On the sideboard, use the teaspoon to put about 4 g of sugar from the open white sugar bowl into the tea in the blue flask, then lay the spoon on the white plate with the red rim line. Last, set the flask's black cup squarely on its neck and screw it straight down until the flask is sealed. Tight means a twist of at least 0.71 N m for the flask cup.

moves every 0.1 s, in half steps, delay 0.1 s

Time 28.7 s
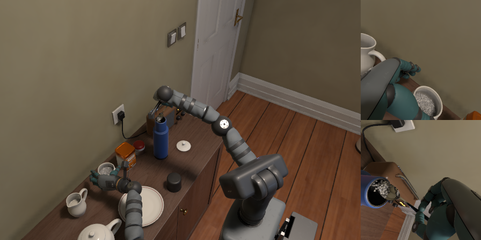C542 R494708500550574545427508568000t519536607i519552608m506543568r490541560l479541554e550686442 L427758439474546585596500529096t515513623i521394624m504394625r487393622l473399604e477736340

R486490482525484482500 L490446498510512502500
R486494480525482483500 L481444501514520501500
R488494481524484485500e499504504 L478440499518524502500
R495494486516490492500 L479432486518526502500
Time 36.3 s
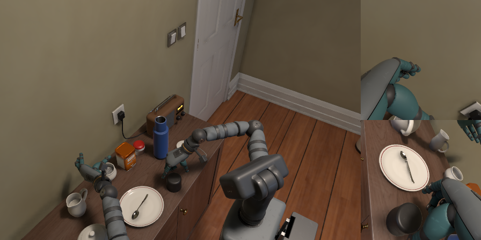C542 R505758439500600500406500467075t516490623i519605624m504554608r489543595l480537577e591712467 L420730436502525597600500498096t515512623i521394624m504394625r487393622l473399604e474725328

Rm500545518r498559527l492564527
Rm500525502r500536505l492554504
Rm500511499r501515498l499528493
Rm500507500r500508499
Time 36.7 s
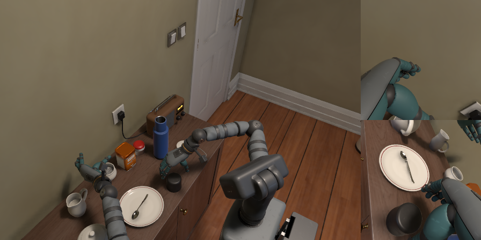C542 R505758439500600500406500467096t516488623i521606624m504601625r487600622l471599605e591712467 L420730436502525597600500498096t515512623i521394624m504394625r487393622l473399604e474725328

Rl501503498
Rr500502500
hold
hold
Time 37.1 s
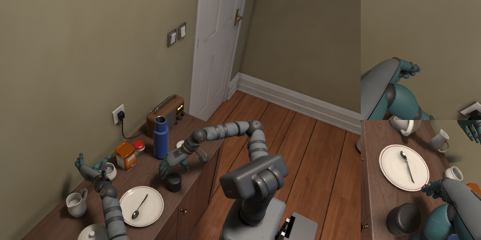C542 R505758439500600500406500467096t516488623i521606624m504606625r487607622l472602604e591712467 L420730436502525597600500498096t515512623i521394624m504394625r487393622l473399604e474725328

hold
hold
hold
hold
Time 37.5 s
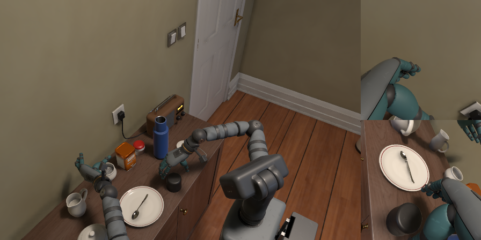C542 R505758439500600500406500467096t515488623i521606624m504606625r487607622l472602604e591712467 L420730436502525597600500498096t515512623i521394624m504394625r487393622l473399604e474725328

hold
hold
R503520497t500502501i500498501m500497500r500497500l500501500
R503540497
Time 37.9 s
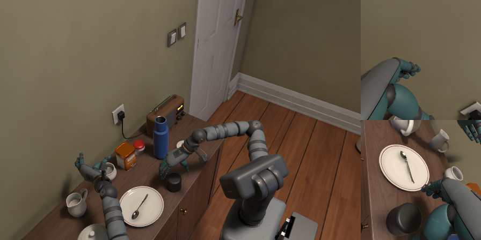C542 R505760439500600500406500467096t515488623i521605624m504606625r487606622l472602604e591713467 L420730436502525597600500498096t515512623i521394624m504394625r487393622l473399604e474725328

R501548496500502500500
R500546498
R503540497
R503530497
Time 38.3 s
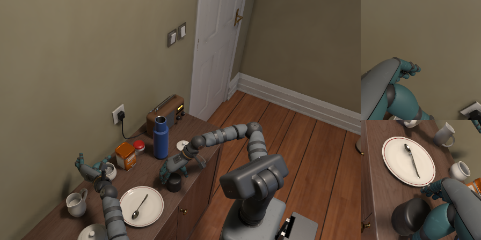C542 R505769439500600500405500468096t515490624i521603625m504603625r487604622l472602603e591715468 L420730436502525597600500498096t515512623i521394624m504394625r487393622l473399604e474725328

R500524498
R500520498
hold
hold
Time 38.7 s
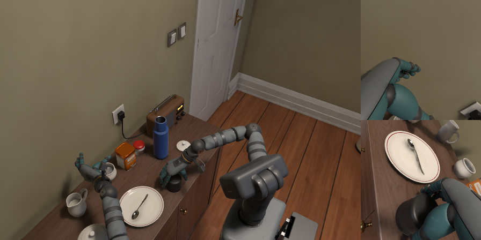C542 R505774439500600500405500468096t515490624i521603625m504603625r487604622l472602603e591717468 L420730436502525597600500498096t515512623i521394624m504394625r487393622l473399604e474725328

hold
hold
hold
R501500496
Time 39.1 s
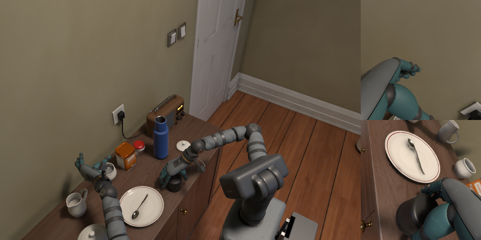C542 R505774439500600500405500468096t515490624i521603625m504603625r487604622l472602603e591717468 L420730436502525597600500498096t515512623i521394624m504394625r487393622l473399604e474725328

hold
hold
hold
R500498498t500506501i500497500m500495500r500495500l500499501
